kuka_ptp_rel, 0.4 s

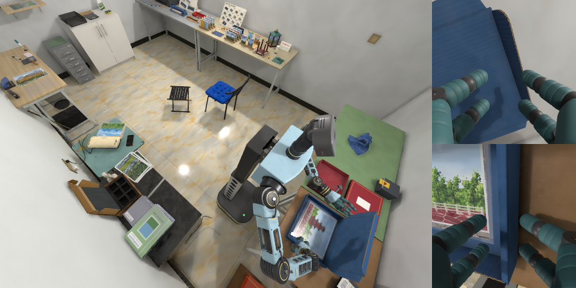R joints 66 44 -104 85 -85 44 -58, 454 -158 48, -1 37 -93, 2 -93 -37, 34, tips 18 -25 131, 19 24 131, -19 25 131, -19 -25 131. L joints -3 36 -39 118 -73 -36 -104, 517 128 283, 98 -18 10, -15 -32 94, 33, tips 19 24 131, 19 -25 131, -19 -25 131, -19 24 131. Torso joints 829. Base. Camera -18 -513 1224, -31 41 -86, 75 66 4

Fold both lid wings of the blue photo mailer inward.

R: PTP_REL {A1 2.28, A2 8.74, A3 2.86, A4 9.17, A5 0.62, A6 -1.51, A7 -3.96}
R: GRIP(33.8)
L: PTP_REL {A1 -6.76, A2 16.02, A3 5.78, A4 3.11, A5 -2.52, A6 5.15, A7 8.81}
L: GRIP(33.9)
